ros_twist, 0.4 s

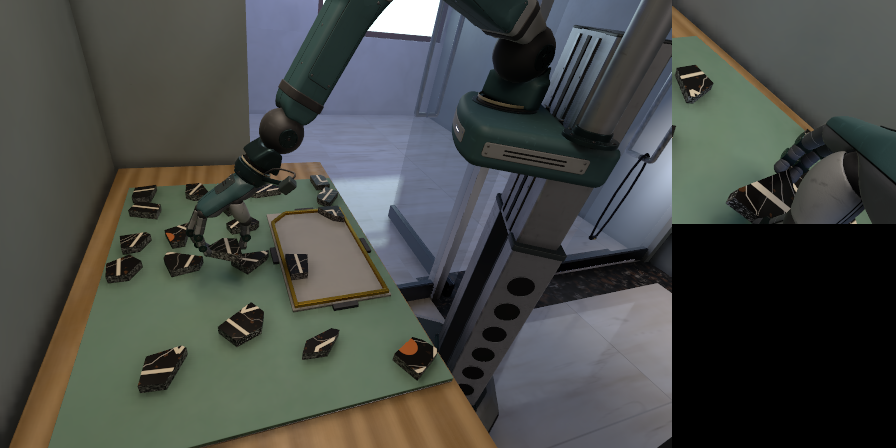R 541 400 94, -5 6 -100, 84 54 -1, 48, tips 15 14 124, 22 76 125, 4 78 126. Base. Camera 261 866 515, 13 -82 -56, -97 -23 11

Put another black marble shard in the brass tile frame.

twist: {linear: {x: -0.130, y: -0.200, z: 0.006}, angular: {x: -0.07, y: -0.01, z: -0.04}}
gripper: {position: 0.033}
thumb: {thumb_x: 0.000, thumb_y: 0.000, thumb_z: 0.000}
index: {index_x: 0.000, index_y: 0.000, index_z: 0.000}
middle: {middle_x: 0.000, middle_y: 0.000, middle_z: 0.000}
cmd_vel: {linear: {x: 0.000, y: 0.000}, angular: {z: 0.000}}
